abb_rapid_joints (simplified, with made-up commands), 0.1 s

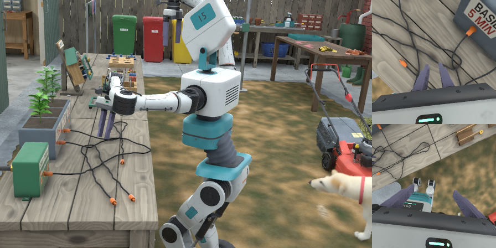R joints 169 12 -136 64 -18 115 -145, 342 -149 469, 0 0 -100, 0 -100 0, 128. L joints 102 66 -93 119 85 -106 135, 399 363 91, 4 28 -96, 100 -10 2, 30. Torso joints 301. Base. Camera -698 1882 775, 39 -86 -31, -90 -43 6
T_ROB_R: MoveAbsJ [169.2,12.3,-136.3,64.2,-18.0,115.1,-145.2], v10, fine, tool0;
T_ROB_R: g_MoveTo 128.0;
T_ROB_L: MoveAbsJ [101.6,66.1,-93.1,118.7,85.5,-105.7,135.3], v10, fine, tool0;
T_ROB_L: g_MoveTo 30.3;
Set_torso [301.0];
Set_base [0.0,0.0,0.0];

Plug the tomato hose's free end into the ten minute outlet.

T_ROB_L: MoveAbsJ [100.5,74.4,-91.9,125.9,89.0,-108.0,148.4], v400, fine, tool0;
Set_base [-0.1,0.0,0.0];
